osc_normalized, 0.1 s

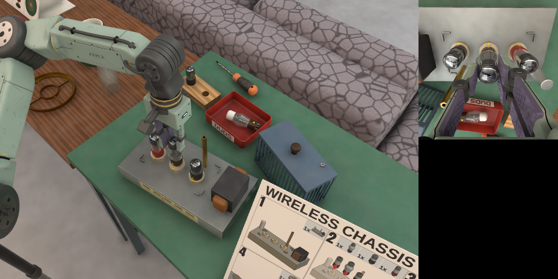R 643 -61 168, -1 0 -100, -38 93 0, 27. Base. Camera 452 -512 833, 32 49 -81, 83 -56 -2

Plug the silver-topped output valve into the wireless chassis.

[0.000, -0.001, -0.024, 0.000, 0.000, 0.000, 1.00, 0.000, 0.000, 0.000]
